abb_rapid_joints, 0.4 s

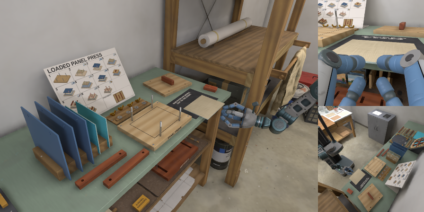R joints 85 -72 68 96 -52 -64 86, 701 -150 4, 99 13 0, 9 -70 -70, 32, tips 0 -25 157, 26 0 158, 0 26 157, -25 0 157. Torso joints 545. Base. Camera 484 872 666, 44 -72 -54, -84 -54 2
MoveAbsJ [84.7,-72.5,67.9,95.8,-51.8,-64.4,85.8], vmax, fine, tool0;
g_MoveTo 31.9;
Set_thumb [0.0,-25.3,157.3];
Set_index [25.5,0.0,157.7];
Set_middle [0.0,25.6,157.3];
Set_ring [-25.4,0.0,157.1];
Set_torso [544.7];
Set_base [0.0,0.0,0.0];

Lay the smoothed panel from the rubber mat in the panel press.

MoveAbsJ [75.7,-64.7,67.8,93.8,-47.3,-64.0,91.0], vmax, fine, tool0;
g_MoveTo 31.7;
Set_thumb [0.0,-26.0,157.1];
Set_middle [0.0,25.9,158.0];
Set_ring [-25.5,0.0,157.0];
